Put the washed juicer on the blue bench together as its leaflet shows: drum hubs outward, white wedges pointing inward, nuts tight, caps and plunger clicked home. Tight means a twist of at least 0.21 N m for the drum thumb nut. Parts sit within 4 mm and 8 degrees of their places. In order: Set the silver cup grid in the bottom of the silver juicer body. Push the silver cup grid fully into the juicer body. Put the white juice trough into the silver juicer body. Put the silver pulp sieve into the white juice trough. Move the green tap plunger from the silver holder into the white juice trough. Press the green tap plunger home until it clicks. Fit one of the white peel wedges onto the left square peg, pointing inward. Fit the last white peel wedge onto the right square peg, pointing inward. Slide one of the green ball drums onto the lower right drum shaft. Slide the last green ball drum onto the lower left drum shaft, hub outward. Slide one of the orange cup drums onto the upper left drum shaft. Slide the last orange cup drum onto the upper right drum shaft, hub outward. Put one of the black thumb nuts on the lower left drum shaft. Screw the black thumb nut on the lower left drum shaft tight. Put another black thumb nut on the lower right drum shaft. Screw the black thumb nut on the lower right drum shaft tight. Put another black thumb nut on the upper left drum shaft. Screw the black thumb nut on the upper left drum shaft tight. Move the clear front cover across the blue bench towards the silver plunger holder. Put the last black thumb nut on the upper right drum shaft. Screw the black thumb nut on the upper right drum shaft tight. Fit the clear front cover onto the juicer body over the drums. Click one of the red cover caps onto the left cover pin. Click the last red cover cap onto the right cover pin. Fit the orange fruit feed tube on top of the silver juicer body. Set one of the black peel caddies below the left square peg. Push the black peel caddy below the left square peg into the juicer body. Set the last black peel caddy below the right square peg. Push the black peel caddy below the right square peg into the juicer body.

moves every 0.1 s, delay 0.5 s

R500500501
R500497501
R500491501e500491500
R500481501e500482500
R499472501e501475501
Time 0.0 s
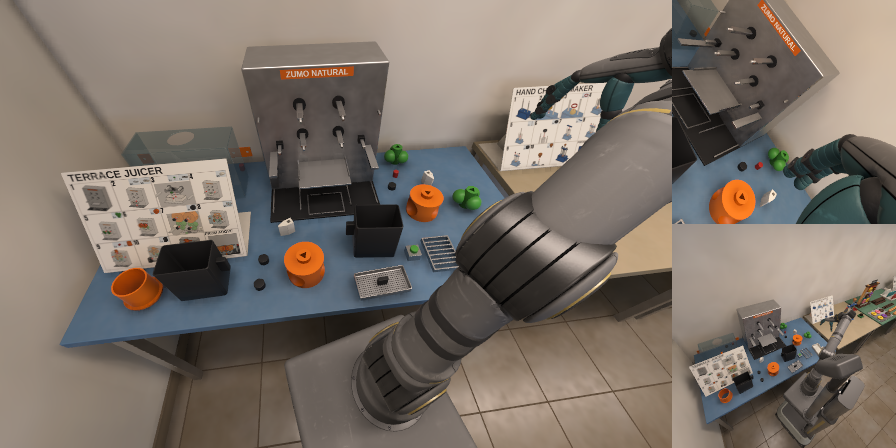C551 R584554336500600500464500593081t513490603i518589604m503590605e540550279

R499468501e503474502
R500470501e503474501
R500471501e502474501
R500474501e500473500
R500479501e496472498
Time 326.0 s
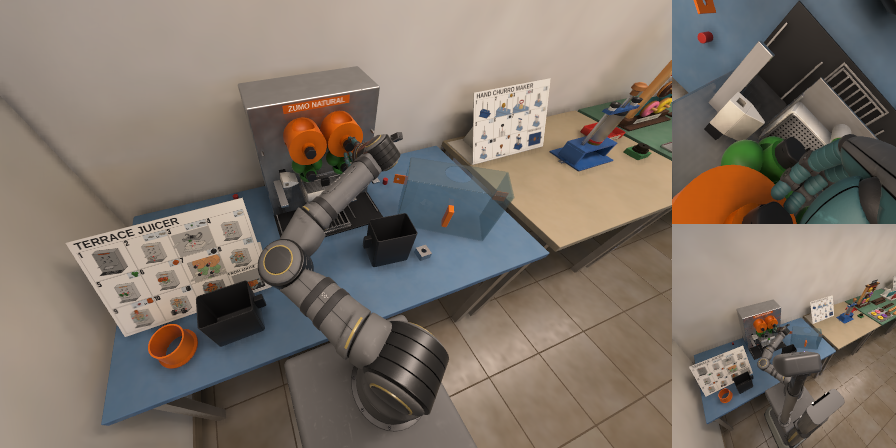C551 R510615414465500594504600501038t512514604i518564605m503565606e476616312

hold
Rt500505500i500496500m500494499
hold
Rt500505500i500496500m500495500
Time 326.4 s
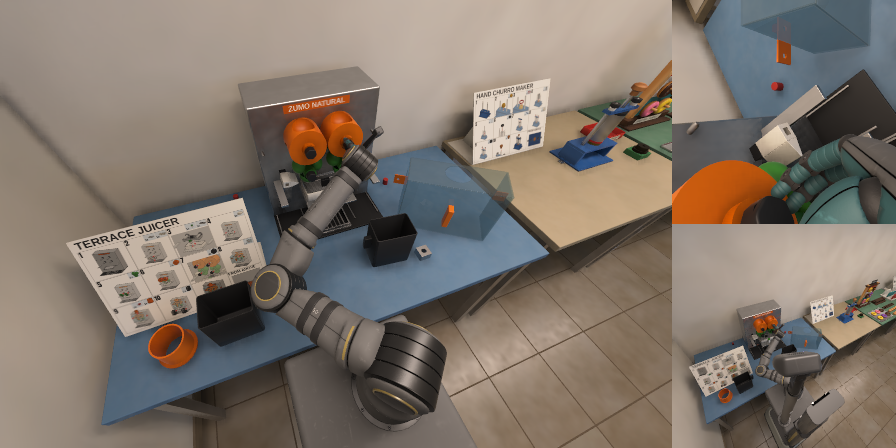C551 R510615414465500594541590515038t512514604i518564605m503565606e472624306

Rt500499500i500496500m500496500
Ri500496500m500496500
Ri500496500m500495500
Ri500501500m500495500
Rt500501500i500499500m501500500
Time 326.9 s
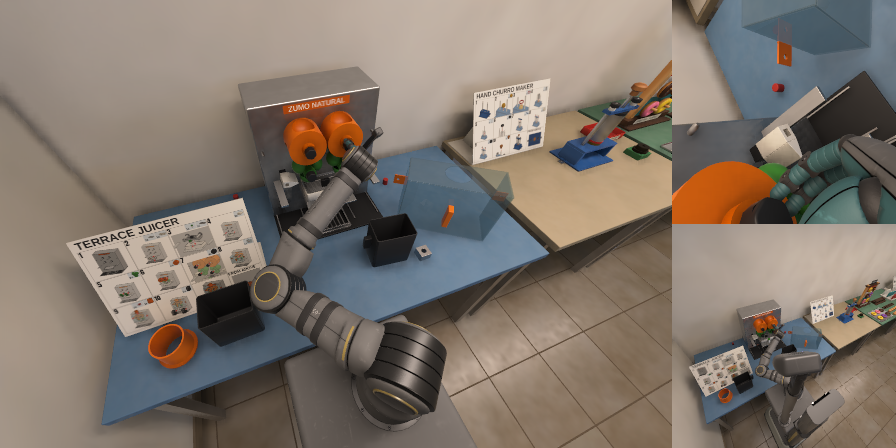C551 R510615414465500594541590515031t513517604i518561605m503561605e472624306

Rt501508499i500495499m501499499
Rt501513498i499492498m500497498
R501500501496500512500t501510498i499494498
R501500501488501533500t501511498i500493498
R501500500480501553500t501513497i500492498m500496499
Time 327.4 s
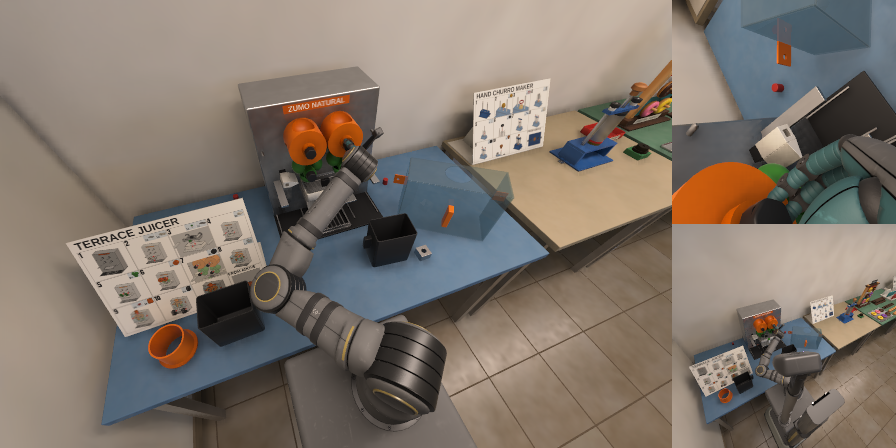C551 R510615414465500594541590515028t512516604i518558605m503556605e472624306

R501500500476500565500e525435528
R501500500474500569500t503515497i499492498
R500499500474499570500t504518496i499491498m501496499
R500499500474499571500t505520494i499491497e545455526
R500498500474499571500
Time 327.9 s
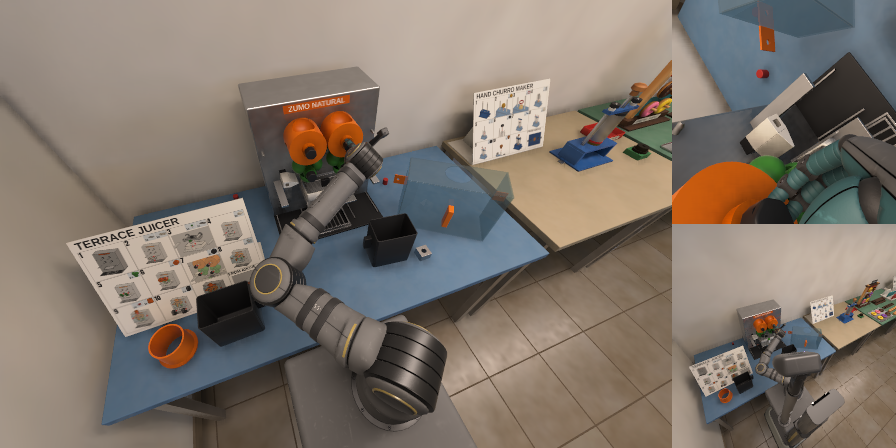C551 R510615414465500594522597509025t512518604i518556605m503555604e473620308

R501499500474499571500t506520495
R501499500474499571500m500495498
R501499500474500571500e539486515
R501499500473500571500
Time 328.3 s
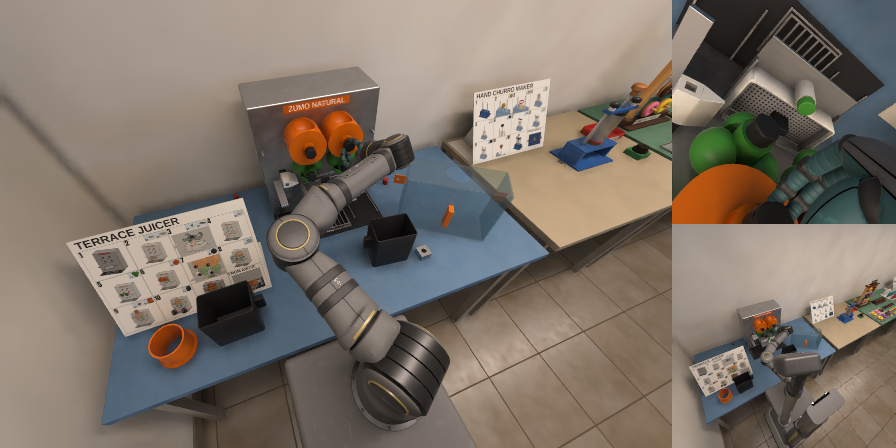C551 R509615414466500594449584481024t510518604i517555605m503554605e482599316

R501499500474500571500t507518495i500489497
R501499500474499571500
R501500500474500571500
R501500500474500571500e516489499
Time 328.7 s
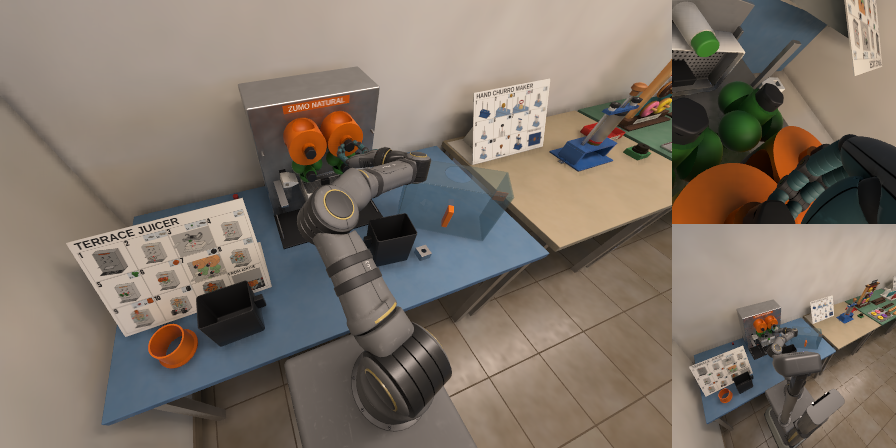C551 R509615414465500594407513466024t510519604i517556605m503555605e496588323

R501500500474500572500
R500500500474499572500
R500500500474499571500
R500500499474500571500
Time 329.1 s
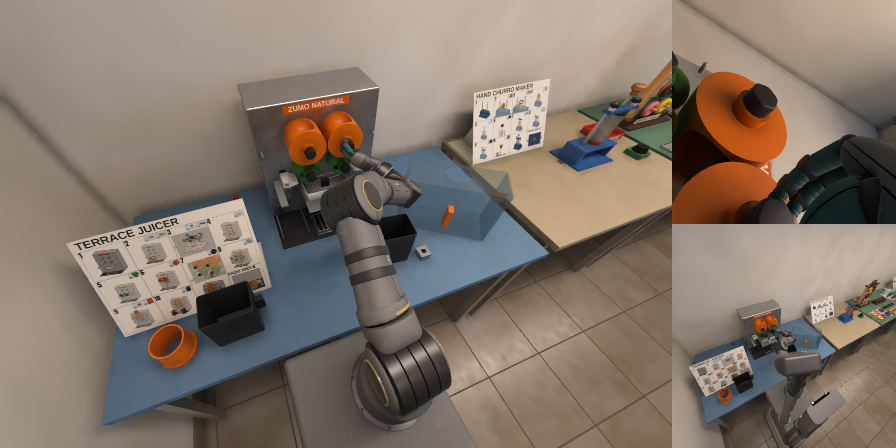C551 R509615414465500594429434474023t512519604i518556605m503555605e507585326

R500500499474500571500
R500500499474500571500
R500500499474500571500
R500500499474500571500
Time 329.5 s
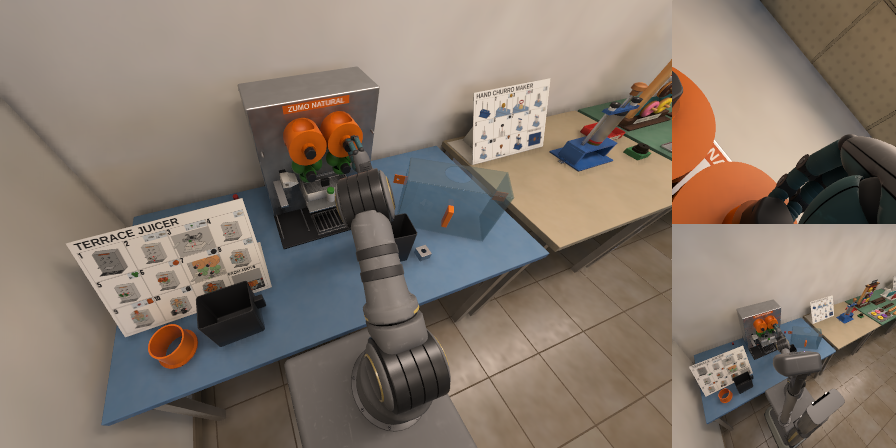C551 R510615414465500594501400500023t514519604i518556605m503554605e512581325

R500500499474500571500t503519495m500497499
R500499499474499571500
R500499499474499570500
R500499500474499570500
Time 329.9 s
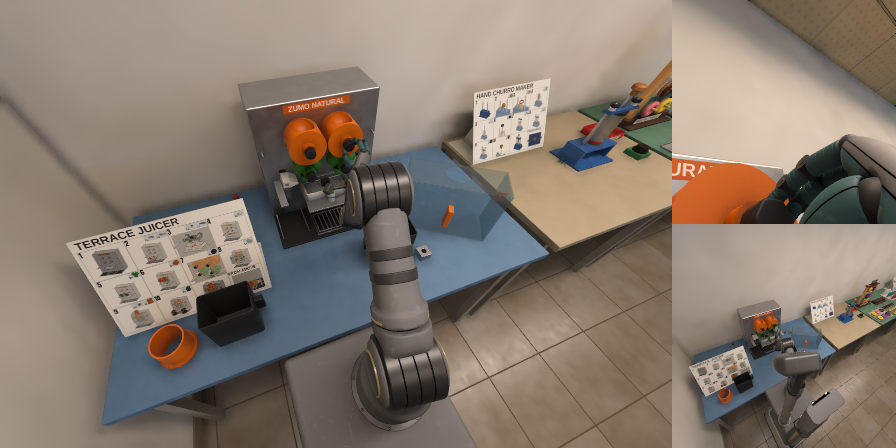C551 R510615414465500594572435526023t513519604i518555605m503554604e516572320

R500499500477500561500
R500498499483500544500
R500498500489499528500
R501498500493499518500
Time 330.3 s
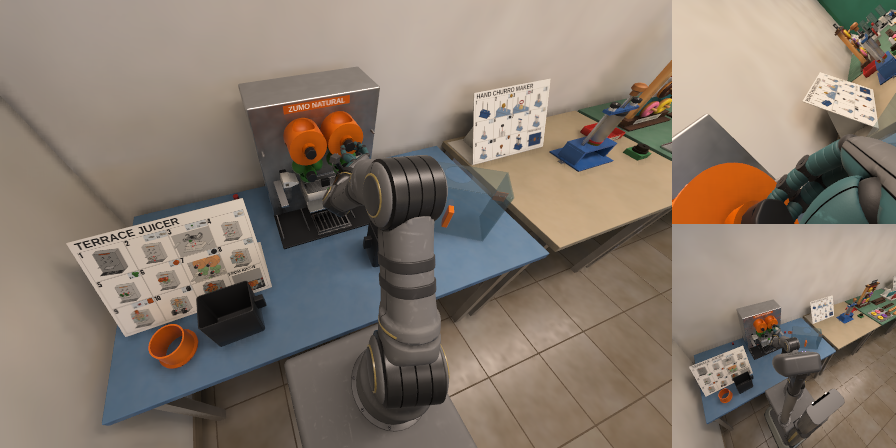C551 R510615414465500594593516534023t512519604i518555605m503554605e522561310

R501499500495499515500
R502499500495500514500i499487496m501494498
R502499500495500514500
R502500500495500513500
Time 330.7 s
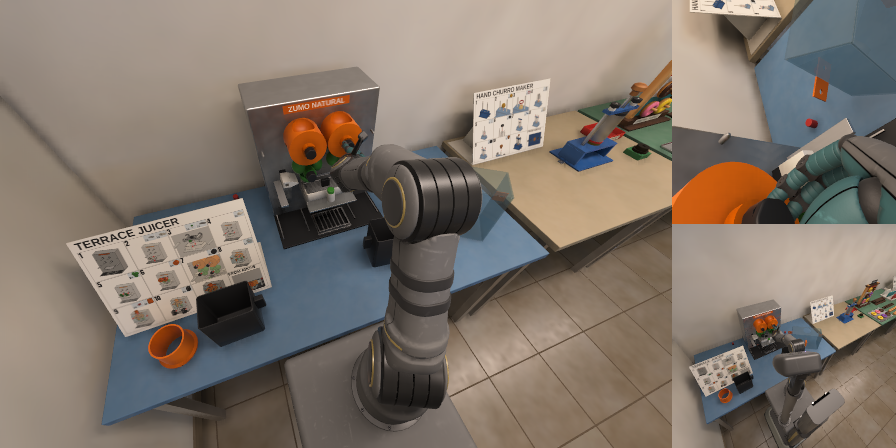C551 R509615414466500594562575523023t511520604i518556605m503555605e526555301

R502500500495500513500e495499497
R502502500495500513500e483499497
R501500501494500519500e474500496
R501499500490500527500
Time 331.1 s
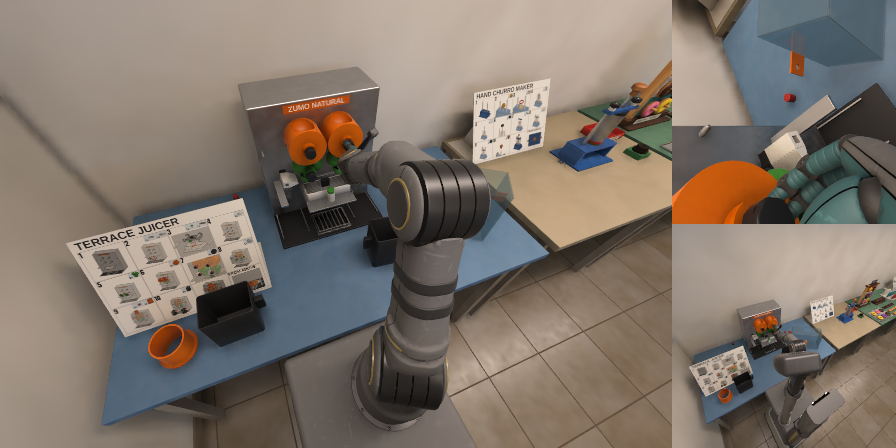C551 R509615414465500594547586517023t512520604i518557605m503555605e527554299

R501498500488500534500
R502498500485500539500
R502499500482500548500
R502500500478500558500
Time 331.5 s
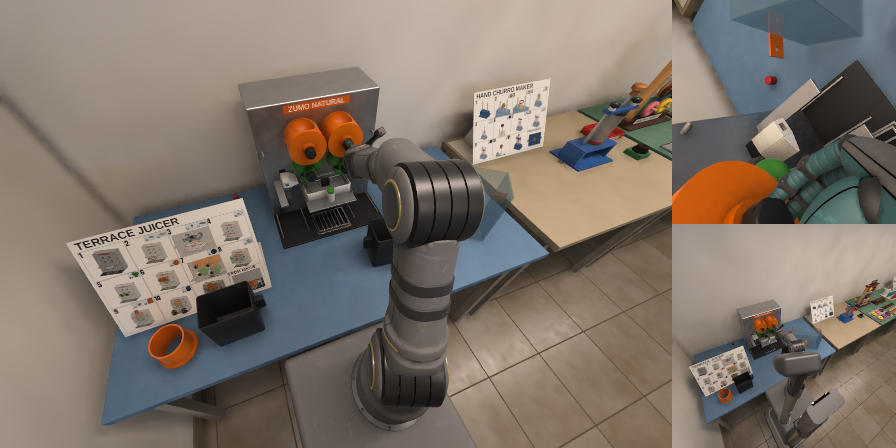C551 R509615414465500594533594512023t512519604i518556605m503554605e525554298

R502500500476500566500
R502500500475499569500
R501500500475499571500
R501500500475499571500
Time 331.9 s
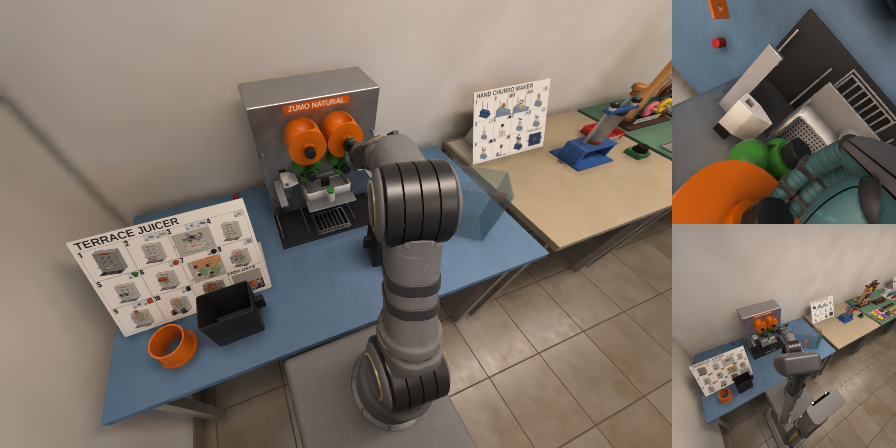C551 R509615414466500594495600498023t513520604i518556605m503554605e521554298

R501500500475500571500
R501500500474500571500
R501501500474500571500e521530526
R501501500475500572500
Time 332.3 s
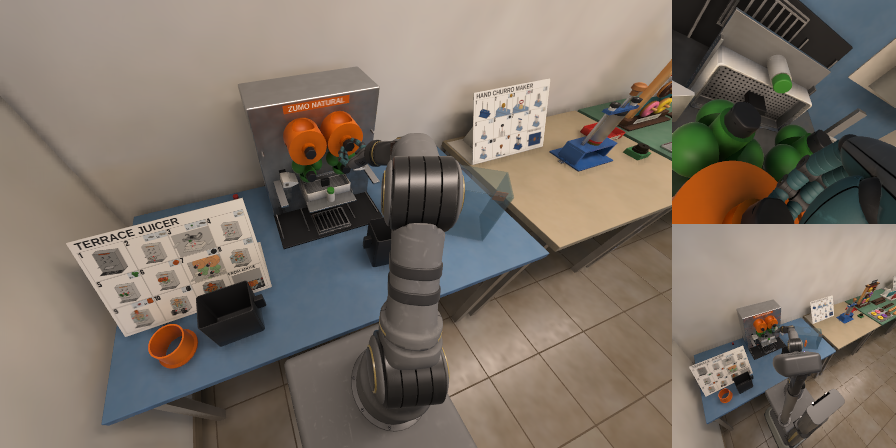C551 R509615414466501594431567474023t512519604i518556605m504554605e526558306

R501501500475500571500
R501501500476500568500e522524512
R501501500482500549500
hold
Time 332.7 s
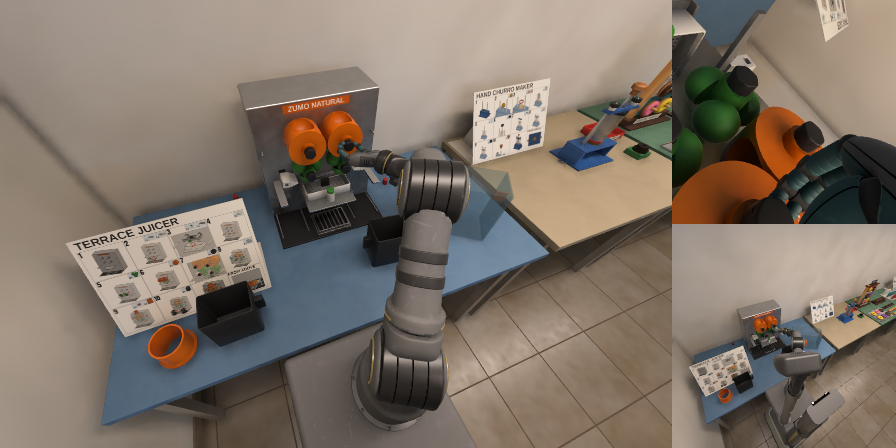C551 R509614414465501594407488466023t513519604i518556605m504554605e533567317

Rm500496499
R500501499499500503500t502512497i500492498m500498500
Rt502513497m500498499
Rt503515496i499490497m500497499
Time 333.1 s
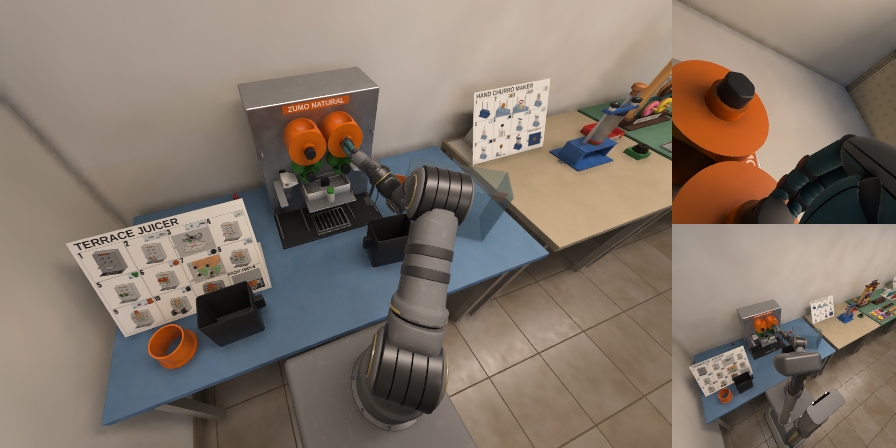C551 R509614414465500594445419480023t513519604i518556605m504554605e540576323

Rt501508498i499495498m500498499
Rt500499500i500499500m500499500
Ri500501500m500501500
Rt501498500i500501500m500501500
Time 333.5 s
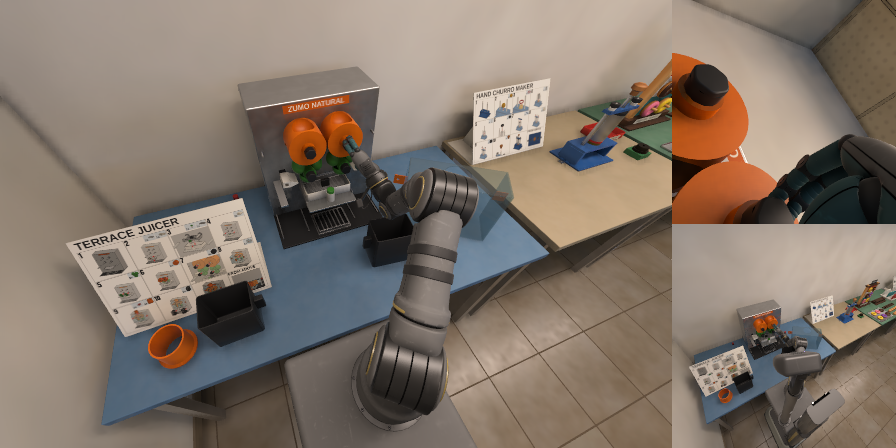C551 R509614414465500594458410484024t513519604i518557605m503555605e542578324

Rt501498500i500502500m500502500
Rt500497500i500502500m500503500
Rt500495500i500505500m501509500
Rt500498500
Rm500505500
Rm500501500
R500500500504500489500
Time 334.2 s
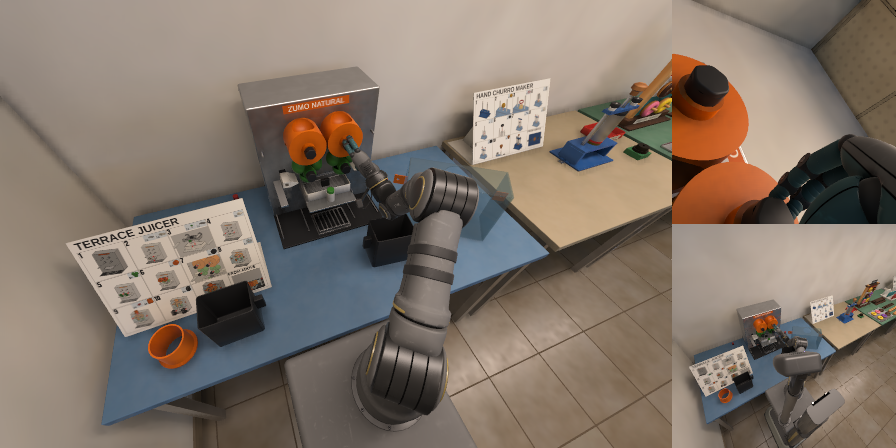C551 R509615414465500594459410484029t513517604i518560605m503557605e543578324

R499500500512500468500
R499500500519500448500
R499501500523500437500
R501500500525500432500
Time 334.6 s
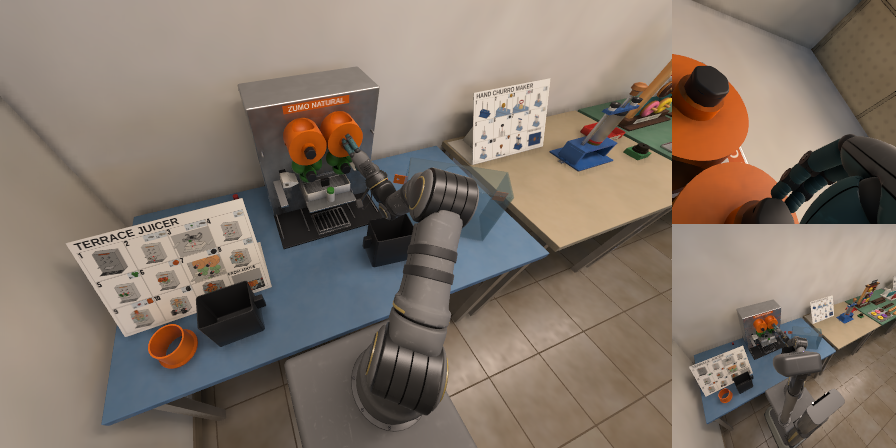C551 R509615414465500594458410484038t512514604i518564605m504565605e543578324

R501500500525500431500
R502500501525500431500
R502500501525500431500
R502500501525500431500
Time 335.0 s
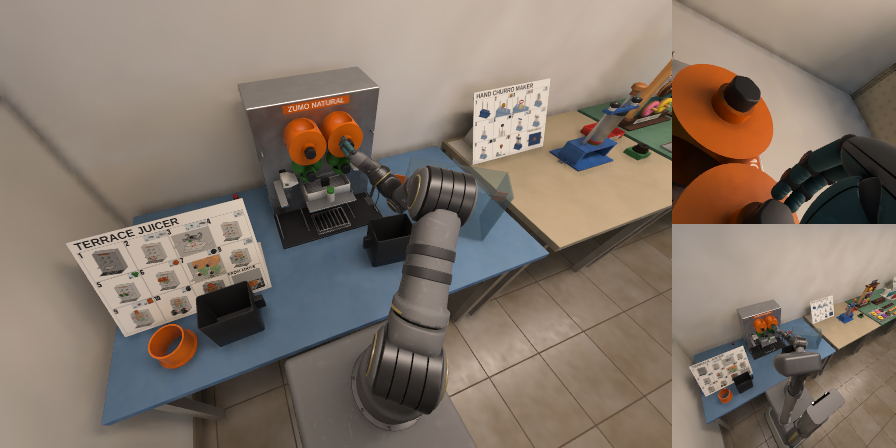C551 R509615414465500594429434474038t513514604i518564605m504565605e541576322

R502499500525500431500
R501498500525500432500
R501498500525501432500
R501498501525501432500
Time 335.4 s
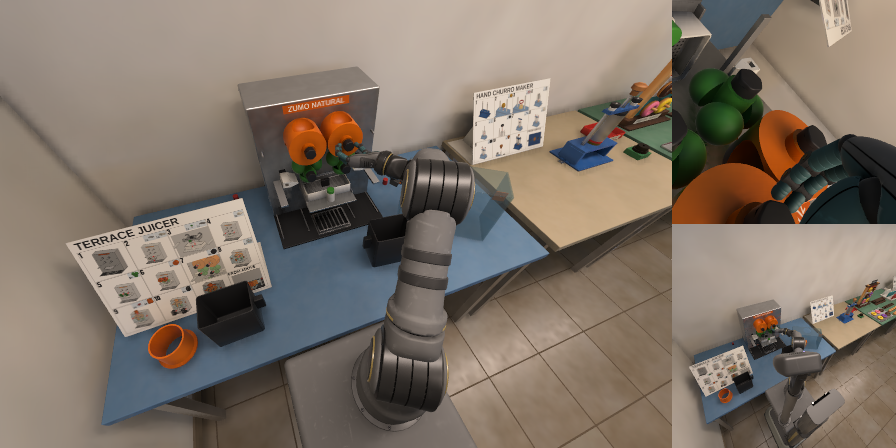C551 R509615414465500594407512465038t513514604i518564605m504565605e535567317

R501498500525501431500
R500498500522501439500
R500500500517501453500e498496492
R500501500512501466500e508499499
